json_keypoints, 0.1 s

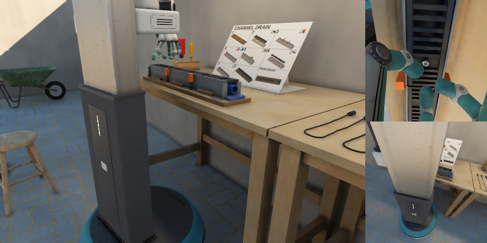R 342 179 979, 1 0 -100, 49 -87 0, 22, tips 0 -19 133, 112 -36 129, 11 16 132, -11 16 132, -112 -37 129. Base. Camera -509 -838 1100, 64 69 -34, 73 -69 -1
{"arm": {"points": [341.2, 178.9, 1099.4, 331.5, 197.7, 979.4, 352.1, 160.8, 979.4], "thumb": [0.0, -19.0, 132.7], "index": [112.5, -36.2, 129.3], "middle": [10.9, 15.8, 132.2], "ring": [-10.9, 15.7, 132.3], "little": [-112.4, -36.9, 129.3]}, "base": [0.0, 0.0, 0.000]}

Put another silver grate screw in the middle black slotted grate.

{"arm": {"points": [340.7, 179.1, 1099.6, 330.9, 197.9, 979.6, 351.7, 160.7, 979.6], "thumb": [0.0, -19.0, 132.5], "index": [112.5, -36.4, 129.1], "middle": [11.0, 16.1, 132.4], "ring": [-11.0, 16.0, 132.5], "little": [-112.3, -37.0, 129.3]}, "base": [13.2, 29.7, 0.000]}
